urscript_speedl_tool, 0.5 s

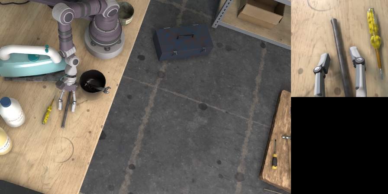R -103 1265 466, -7 71 -70, -99 1 11, 36. Camera 1282, 15 91 38, 99 -16 0

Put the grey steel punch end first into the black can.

speedl(in_tool([0.000, -0.001, 0.000, -0.01, -0.01, -0.01]), a=5)
rq_move(254)
